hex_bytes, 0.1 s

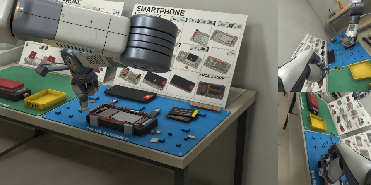R -161 514 1212, 15 99 4, -24 0 97, 4, tips 18 33 107, 18 59 108, 6 45 65, -10 42 58, -22 41 52. L -302 333 1494, 17 98 -11, -94 20 29, 0, tips 14 -39 123, 22 -48 125, 4 -49 124, -12 -51 122, -28 -53 110. Base. Camera 561, 0 36 93, 100 1 0

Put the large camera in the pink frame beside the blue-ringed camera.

7A08417E783680D922FFF800800800800800800800800800800800800800800800800800800800800800FFF800800800800800800800800800800800800800800800800800800
